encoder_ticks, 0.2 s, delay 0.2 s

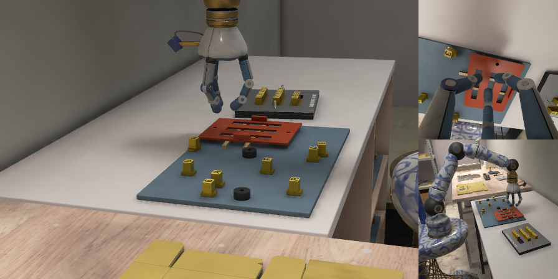R joints -30 31 -38 91 21 64 94, 550 26 76, 2 0 -100, -29 -96 0, 25, tips 0 -21 147, 18 11 146, -18 10 146. Torso joints 461. Base. Camera 165 1185 395, 32 -90 -31, -94 -33 -3
1706,2402,1620,3086,2283,2774,3122,25,0,-21,147,18,11,146,-18,10,146,461,0,0,2048

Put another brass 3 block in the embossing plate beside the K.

1623,2502,1593,2965,2346,2834,3483,26,0,-21,147,18,11,146,-18,10,146,461,0,0,2048
